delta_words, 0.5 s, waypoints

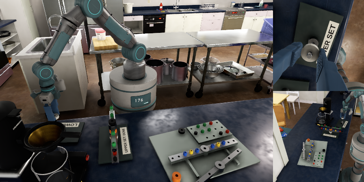R -437 597 766, -1 100 0, -1 0 100, 39. Base. Camera 720, -1 52 86, 100 1 0

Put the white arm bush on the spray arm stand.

R down 66 away 1 tipaway 0 close 9 B500500500
